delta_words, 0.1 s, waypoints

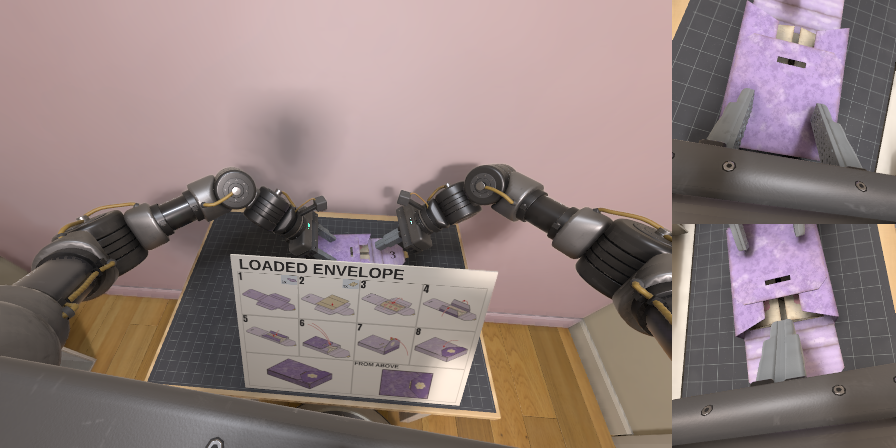R 113 620 407, -70 72 -3, -4 0 100, 0. L -13 634 403, 63 78 2, 3 0 -100, 56. Base. Camera 672, 0 80 61, 100 0 0

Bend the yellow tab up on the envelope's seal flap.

R right 77 down 15 away 3 tipleft 12 open 1 L left 1 down 5 away 1 tipleft 1 B501500500
